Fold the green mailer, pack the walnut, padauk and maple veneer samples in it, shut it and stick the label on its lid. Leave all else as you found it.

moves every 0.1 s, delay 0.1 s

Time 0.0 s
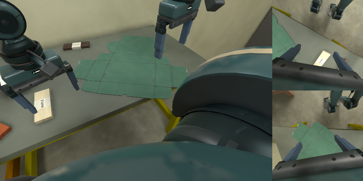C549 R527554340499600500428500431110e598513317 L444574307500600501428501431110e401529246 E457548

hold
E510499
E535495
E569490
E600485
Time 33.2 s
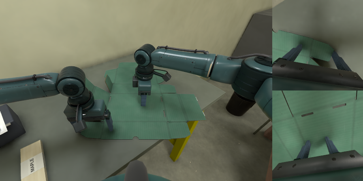C542 R508606351500600500501500400050e572545310 L465603314509600500400509499102e390548288 E500542

L506491503500500492500
L506489503500500491500
L507487502500501489500
L508485502500501489500
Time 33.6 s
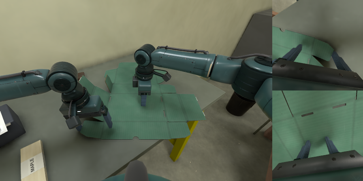C542 R508606351500600500501500400050e572545310 L466599314519598500402519499103e387547284 E500542

L509486502500501492500
L511486502
L513487503
L516488503500501497493
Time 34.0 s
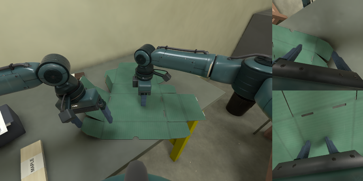C542 R508606351500600500501500400050e572545310 L468593314524597500403524499102e386546284 E500542

L521490503
L526492503501501495488
L530497503500501490500
L532503503500501486491
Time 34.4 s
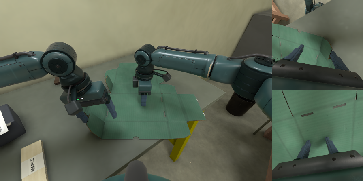C542 R508606351500600500501500400050e571545311 L475586314525597501403525498091e391544290 E500542

L530511503500501484500
L527519503499501484494e498517496
L522527503499501485500
L518529503499501485500
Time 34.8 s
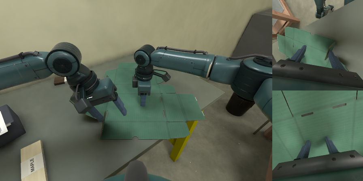C542 R508606351499600500501500400050e571545310 L485590314541591500409541499076e392549290 E500542

L516516501501501485500
L512514501501500488487
L506508501500500492500
L500498502500501496475
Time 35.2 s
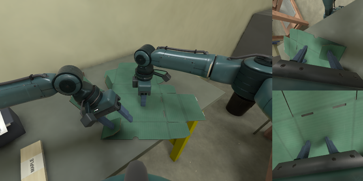C542 R508606351500600500501500400050e571545310 L490595314556583501417556500063e390555286 E500542

L495486502501507499500
L491478501504514503500
L487475498507525507500
L485477494509534510500
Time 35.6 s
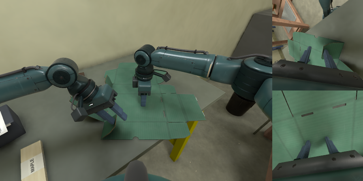C542 R508606351500600500501500400050e571545310 L486587313552585495417552520043e389551287 E500542

L482484488510539511500
L480492481510539511500
L479498477510539510500e502488503
L479502477510539510500
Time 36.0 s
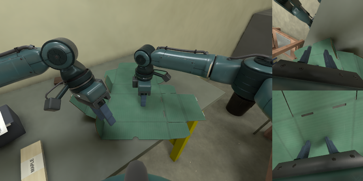C542 R508606351500600500501500400050e571545310 L478582305531594485437532571043e391545290 E500542

L479505477510539511500
L481509479509538511500
L485517487509537511500
L489524494508533509500
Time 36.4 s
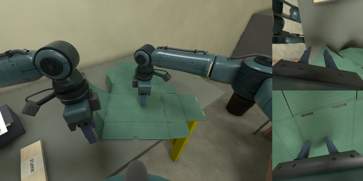C542 R508606351500600500501500400050e571545310 L470586296507599489482512598043e393544291 E500542

L495529500505520505500
L498528503502507502500
L500519503
hold
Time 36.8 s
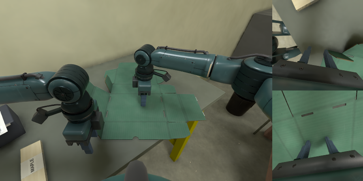C542 R508606351500600500501500400050e571545310 L469596296500600493500507600043e394549292 E500542

hold
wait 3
L500500502
hold
hold
